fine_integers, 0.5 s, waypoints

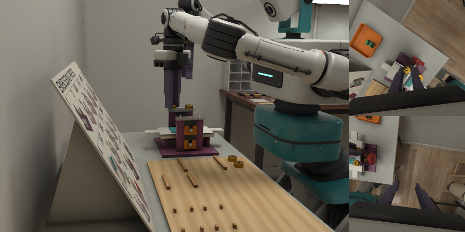R 313 -325 993, -1 0 -100, 1 -100 0, 60. L 408 -96 925, 0 0 -100, -74 -67 0, 23. Base. Camera 602 976 1122, -18 -96 -21, -98 18 2
31316,-32501,99250,-31406,-151,80,6044,40827,-9577,92513,28702,-12704,50,2323,0,0,0

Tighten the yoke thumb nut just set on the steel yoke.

31293,-32493,99260,-31397,-138,48,6044,40828,-9587,92513,27343,-15552,-32,3823,4,3,0
